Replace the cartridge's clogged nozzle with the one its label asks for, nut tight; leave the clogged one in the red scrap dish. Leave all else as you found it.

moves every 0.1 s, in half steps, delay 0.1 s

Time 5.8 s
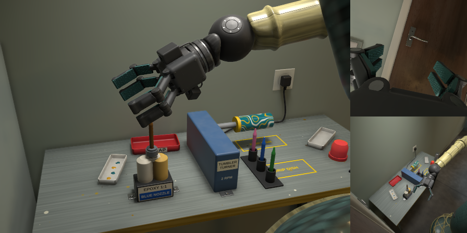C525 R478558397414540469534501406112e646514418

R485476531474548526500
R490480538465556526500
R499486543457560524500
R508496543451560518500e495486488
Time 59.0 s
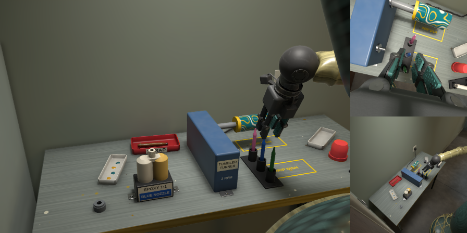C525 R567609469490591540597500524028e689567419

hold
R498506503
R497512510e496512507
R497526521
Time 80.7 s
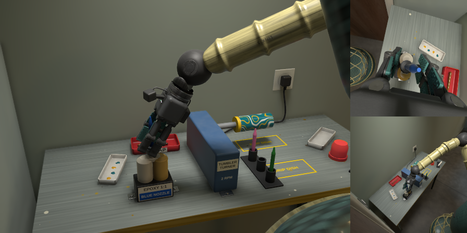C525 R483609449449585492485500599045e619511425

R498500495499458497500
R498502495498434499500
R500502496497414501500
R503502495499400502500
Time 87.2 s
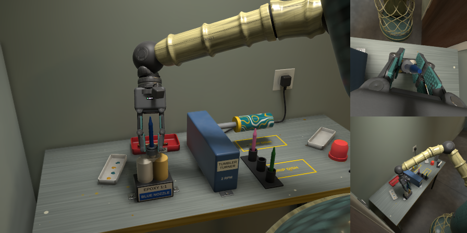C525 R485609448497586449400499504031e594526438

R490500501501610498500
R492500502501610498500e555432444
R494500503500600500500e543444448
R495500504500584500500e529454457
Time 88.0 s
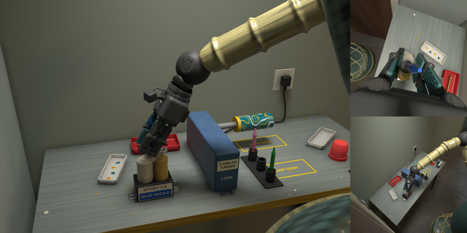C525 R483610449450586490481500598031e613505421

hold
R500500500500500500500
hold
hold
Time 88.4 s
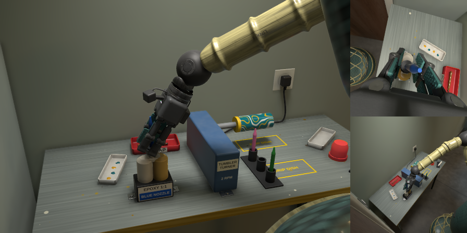C525 R483610449449586493486500599031e612503419

hold
hold
R498500499500500500514
hold
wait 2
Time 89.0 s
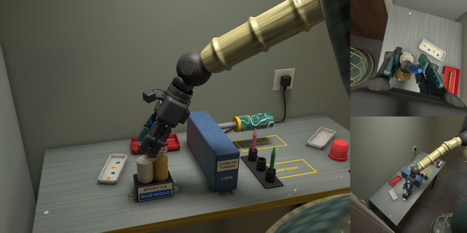C525 R483610449449586493486500599045e612503419

R499500497500488500500e517526523
R500498496500466500500e540570559
R501500498500450500500e548606582
R503502499500444500500
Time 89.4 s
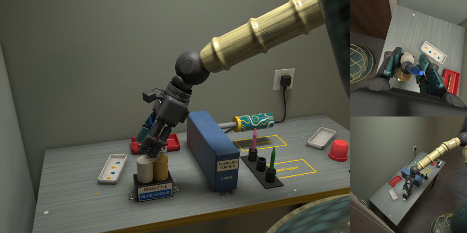C525 R483609448450586487475500597045e616510425

R502502497500440500500
R499500493498434499500
R501502494498416499500
R505502496498398499500
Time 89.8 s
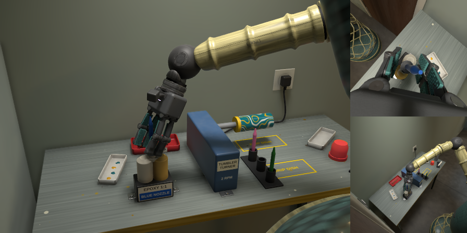C525 R484609448461586467435500576045e618528438

R505502496498390499500
R504500493498388499500
R506500494500386500500
R505500498500388500500
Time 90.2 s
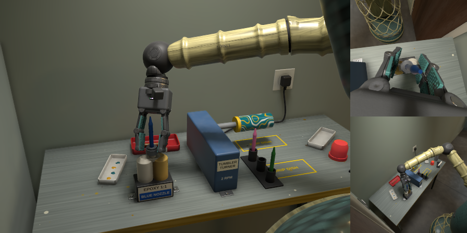C525 R486609448496586449400500508045e602541446

R506500501499394497500e408502496
R504500500499398497500
R503500502501396498500
R504500505503392499500
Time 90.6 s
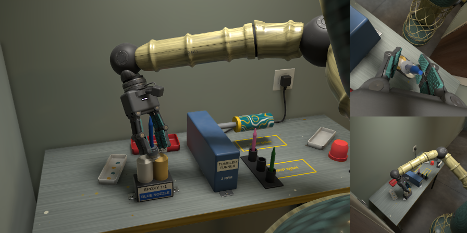C525 R487609448533586461425499434045e584543447

R503500506503388499500
R502500505501386498500
R497498505501388498500e489446471
R496498507502390501500e499404449
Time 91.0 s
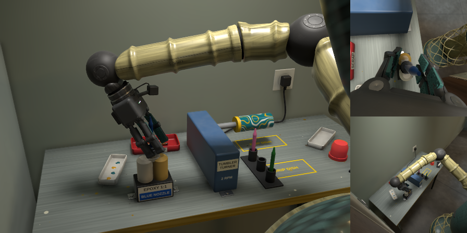C525 R488610450551586498496499400045e577542445

R497496505502392501500e523420460
R497498505500388500500
R496502507498388499500
R494500506499388502500
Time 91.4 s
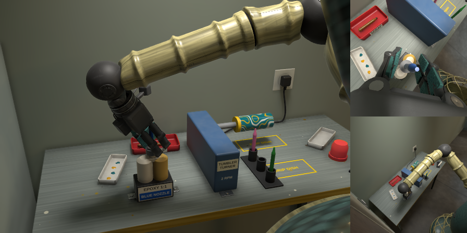C525 R487609451540586532563500422045e581528438

R491498500499386502500
R491500500500388500500
R493502501500392500500e613544520
R494502499497398501500
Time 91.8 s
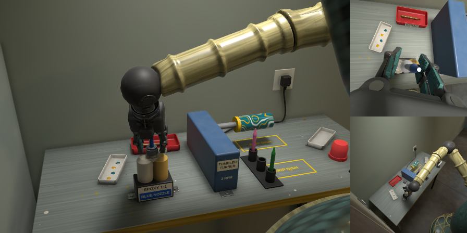C525 R485610452498586552600499505045e601530441

R495500497497406501500
R496500495499414502500
R496500495499418502500e573560514
R497500498497430501500
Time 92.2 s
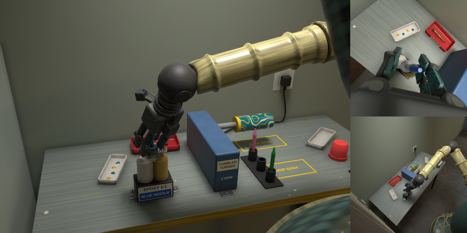C525 R484610451465586538572499569045e622541444

R498502499497442501500
R497502498499466502500
R498500496499486502500
R499500497
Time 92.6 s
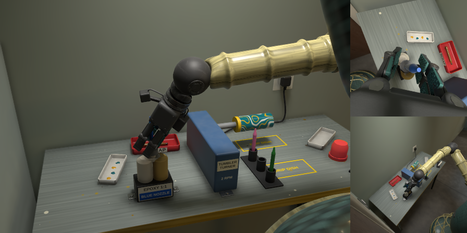C525 R484610451452586520538499593045e630550446

hold
hold
hold
R500500500500500500460
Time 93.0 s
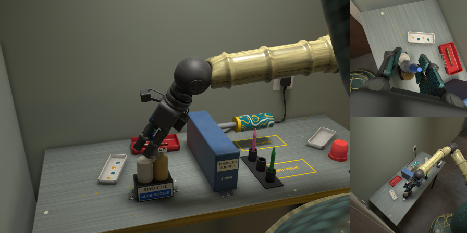C525 R484610451452586519536500593045e631550446

R500500500500500500460
R500500500500500500461
hold
R500500500500506500500
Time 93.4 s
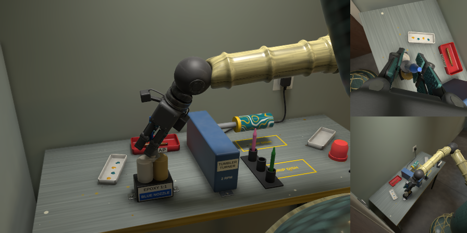C525 R484610451452586519536500593031e631551447

R499500502500520500500
R501500503500538500500
R501500503500556500500e463462493
R502500504500570500500
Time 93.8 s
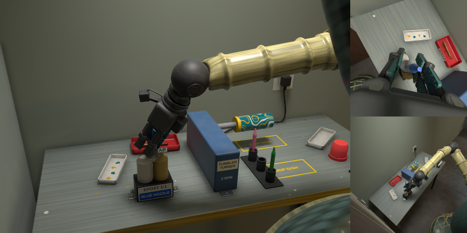C525 R484610451457586528554500584031e629547446

R502500504500582500500
R504500505498586499500e417448488
R505500503500594500500
R507500504500604500500e390456484
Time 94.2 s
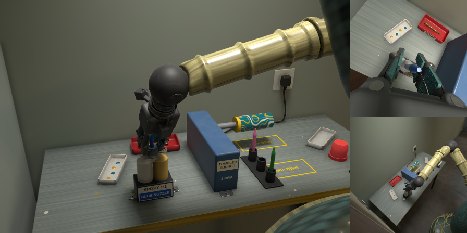C525 R485610452481586548593500537031e614536443

R508500502500610500500e388466483
R507500499500610500500e394478484
R508500498501612498500
R509500496501612498500
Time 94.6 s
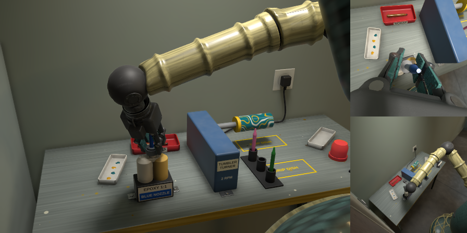C525 R486610452521586546591500458031e592529439

R507500495501608498500e428492485
R508500493501610498500e434478474
R507500492501610498500e452486480
R505500491501610498500
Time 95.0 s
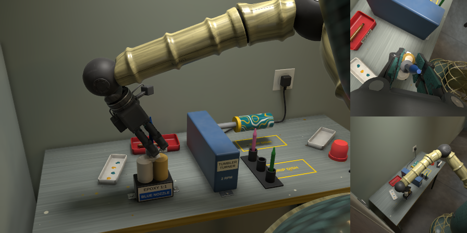C525 R487610450549586515531499405031e575526435

R503500490501610498500
R500500491501610498500
R499500490501606498500e530514517
R498500492501602498500e545512518
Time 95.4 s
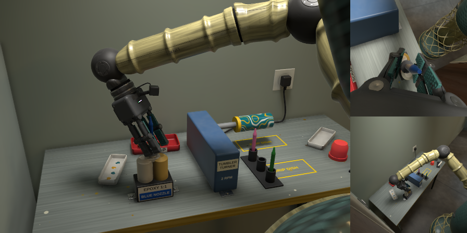C525 R487610449547586479461499408031e573527436

R498500492501604498500
R495500493501608498500
R494500494500610500500
R493500496500610500500
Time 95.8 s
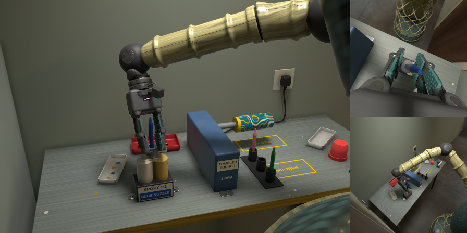C525 R486610448514586451404499472031e585528438

R492500498500610500500
R494500499500610500500
R493500501500610500500e573446456
R494500503500612500500e562440448
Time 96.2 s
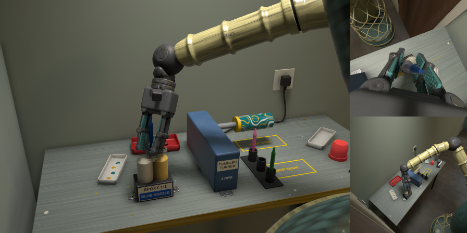C525 R485610448478586454409499542031e602520434

R495500504500602500500e547444449
R495498504500586500500e532456456
R496498502500566500500e518464464
R496498502500550500500e503468470
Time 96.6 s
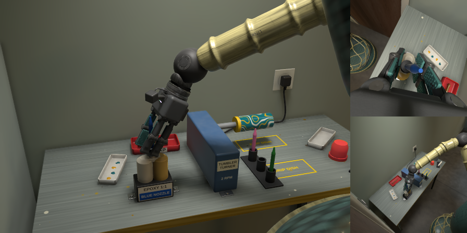C525 R483610449451586483467500595031e613509424

R497498501500530500500
R498498499500512500500
R498498499
hold
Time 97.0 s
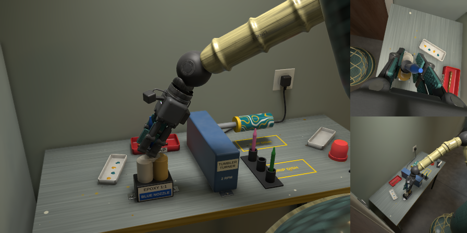C525 R483610449449586493486500599031e613504419

hold
hold
R498498499500500500514
hold
hold
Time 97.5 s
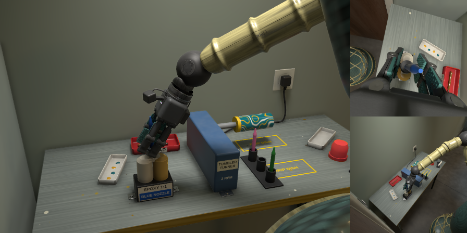C525 R483610449449586493486500599045e612503419

hold
R500500500500494500500e511516513
R499500497500476500500e534556549
R502502497498458499500e550598579
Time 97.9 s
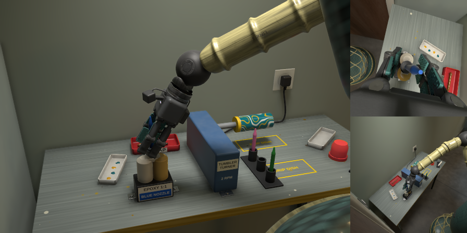C525 R483610449450586491482499598045e613505420

R503504499498446499500e541610581
R501502498499442502500
R499498493499440502500
R502500492500424500500
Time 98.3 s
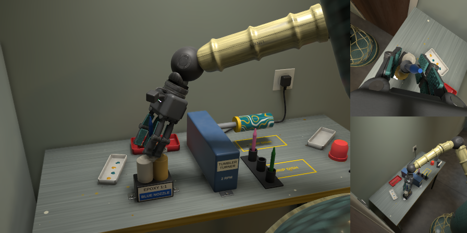C525 R484610449457586472445500583045e620525435

R503502495500402500500
R504504498498392499500
R505502496498388499500
R506500494498388499500
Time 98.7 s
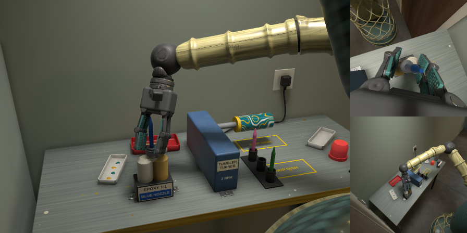C525 R485610448486586451404499526045e610539445

R506500497501388498500
R506502501501390498500e402502498
R504500500501396498500
R503498502501398498500
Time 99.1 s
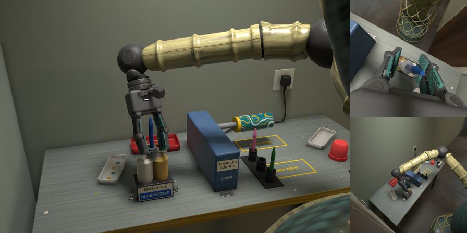C525 R487610448522586454410499456045e590544448

R505500503501394498500
R503502506501388498500
R500500504501386498500
R499498506503386499500e487462479
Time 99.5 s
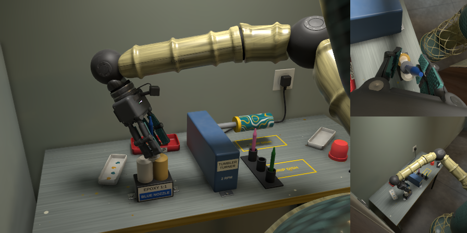C525 R488610450550586487478499403045e578544446

R499498506503390499500e494412453
R499498506502392501500e510408453
R495496504500390500500
R494500506500388500500
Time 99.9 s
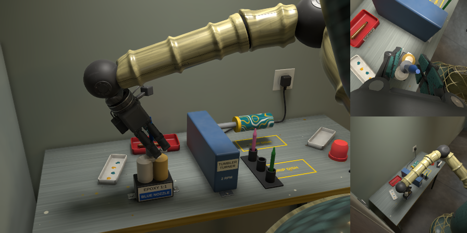C525 R487610451545586524547500412045e577530439

R496502507499388502500
R492498502499388502500
R491498500500388500500
R491500500500388500500e613540520
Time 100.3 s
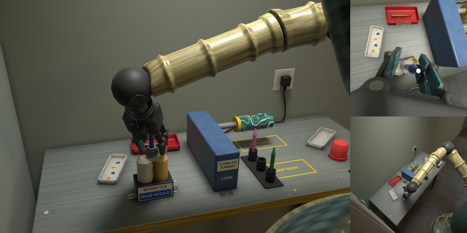C525 R486610452507586551599500486045e593529440

R494502499497396501500e611538515
R497502498497402501500e601520500
R495500497499410502500
R494498494499418502500
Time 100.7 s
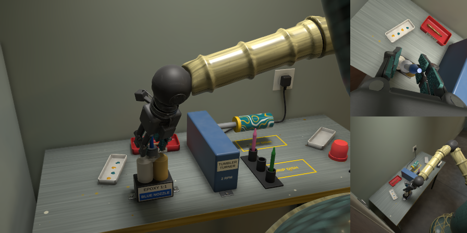C525 R485610451471586542581499559045e615535442

R497500498497426501500
R497502498497436501500
R497500498499454502500
R498500499499478502500
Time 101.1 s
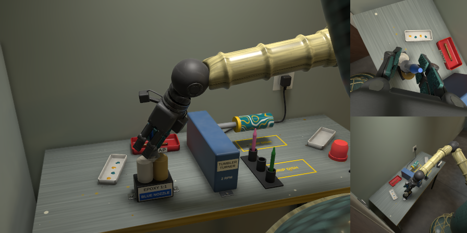C525 R484610451454586522542499591045e628544444

hold
hold
hold
R498500499500500500460
R498500499500500500460
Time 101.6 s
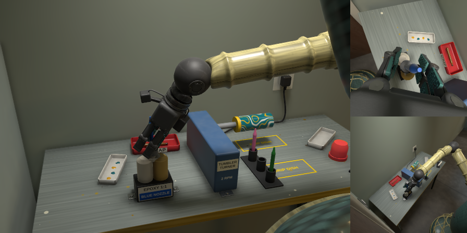C525 R484610451452586519537500593045e630546445

R500500500500500500461
R500500500
R500500500500508500500
R502500501500524500500
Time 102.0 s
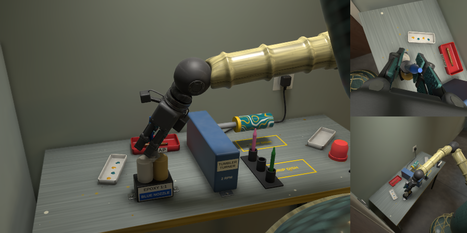C525 R484610451452586519537500593031e630546445

R501500503500542500500
R502500504500560500500e458458490
R502500504500574500500
R505500503500580500500
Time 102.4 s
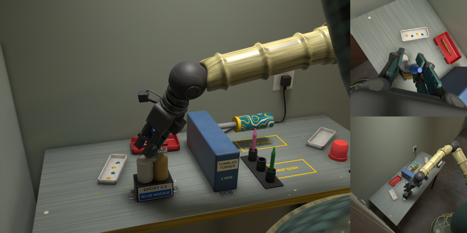C525 R484610451459586532562500578031e625540443

R505500503500580500500
R505500503498582499500e414458486
R506500501498582499500
R506500501501582498500
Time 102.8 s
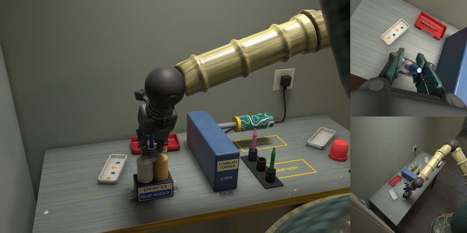C525 R485610452481586548593500537031e608529440

R507500499501580498500
R507500499501580498500
R507498499501580498500e428494489
R506498497501580498500
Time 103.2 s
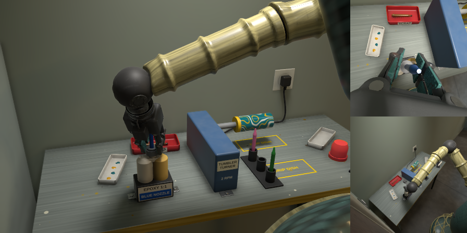C525 R486610452515586549595500470031e591523436

R506498497501582498500
R505498496501580498500
R505498496501580498500
R506498494501580498500
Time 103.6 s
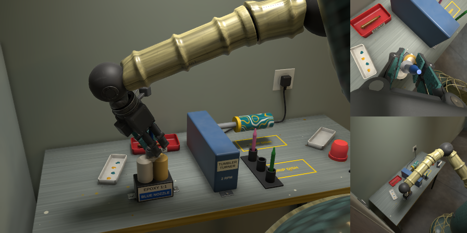C525 R487610451538586534567500426031e578524434

R504498493501580498500
R504498493501580498500
R501498494501580498500
R501498494500582500500
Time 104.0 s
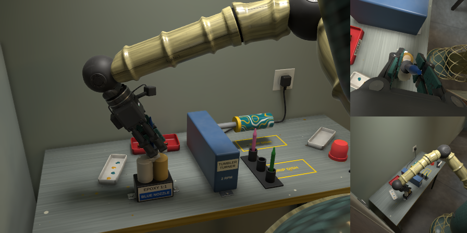C525 R488610450551586503506500400031e572526434

R499498493500580500500
R499500493500580500500
R498500495500580500500
R498500495500580500500
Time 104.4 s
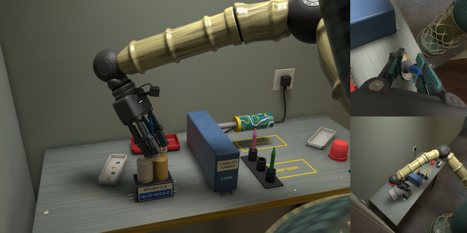C525 R487610449544586473448500415031e574527436

R497500494500580500500
R496500495500580500500e567520524
R496500495500582500500e592556545
R495500497500582500500e597554539
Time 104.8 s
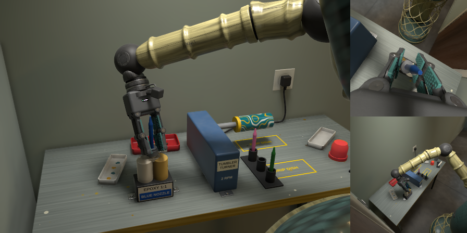C525 R486610448521586453409500459031e584529439

R495500497500580500500e594542525
R494500499500582500500e591528515
R494500499500582500500e587520505
R496500500500580500500
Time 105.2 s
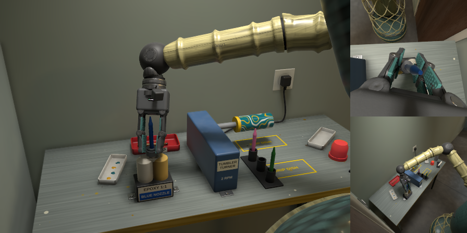C525 R485610448491586450402500518031e604538445

R495500502500580500500
R495500502500582500500e559460469
R496500502500582500500e555468472
R496500502500582500500
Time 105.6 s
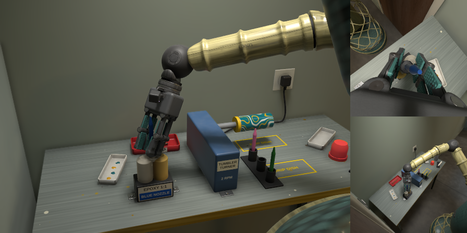C525 R484610448467586461424500565031e618533441

R498498503500576500500
R497500498500500500500
hold
hold
